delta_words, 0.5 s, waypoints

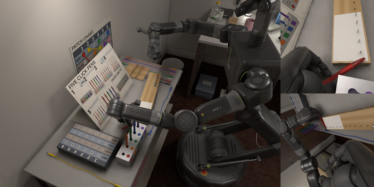R 89 648 973, 24 -32 -92, -28 88 -38, 4, tips 15 33 124, 16 61 125, 6 43 75, -10 40 66, -21 39 60. L -49 891 675, 32 93 -18, 19 -25 -95, 6, tips 15 -32 124, 16 -61 125, 6 -44 75, -10 -40 66, -22 -39 59. Base. Camera 1695, 0 70 71, 100 0 0

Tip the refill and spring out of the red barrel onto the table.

R right 0 open 1t500500500i500500500m500500500r500500500l500501499 L right 1 down 1 near 1 close 6t500495500i500505500m500500500r500499500l500500500
